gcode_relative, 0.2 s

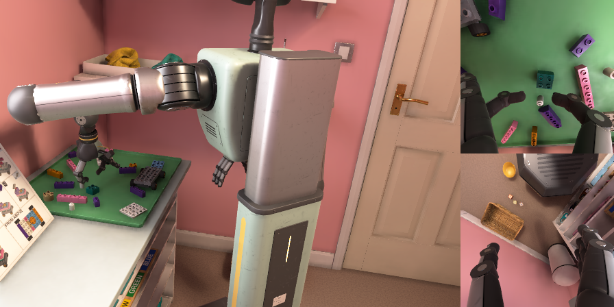R 348 -157 8, 0 0 -100, 0 100 0, 126, tips 0 -75 145, 23 74 147, 0 74 147, -23 74 147. L 452 360 56, 7 -6 -100, -51 85 -9, 39, tips 0 31 129, 23 -99 133, 0 -25 130, -23 -99 133. Base. Camera -818 647 716, 76 -51 -39, -52 -85 9

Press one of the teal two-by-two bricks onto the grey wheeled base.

T2 G91 G1 X-5.7 Y3.4 Z-9.3 A0.3 B1.0 C0.0 S41.6
T2 M100 (thumb) 0.0 -2.7 -1.5
